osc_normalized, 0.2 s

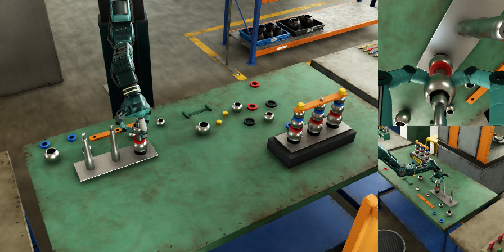R 615 18 921, 0 2 -100, -94 -34 -1, 38, tips 0 -29 138, 23 13 136, -23 13 136. Base. Camera 1724 20 1806, -78 13 -62, 16 99 0

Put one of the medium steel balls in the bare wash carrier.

[0.001, 0.001, -0.104, 0.000, 0.000, 0.000, 0.68, 0.000, -0.025, 0.010, 0.035, 0.028, 0.020, -0.034, 0.028, 0.020, 0.000, 0.000, 0.000]
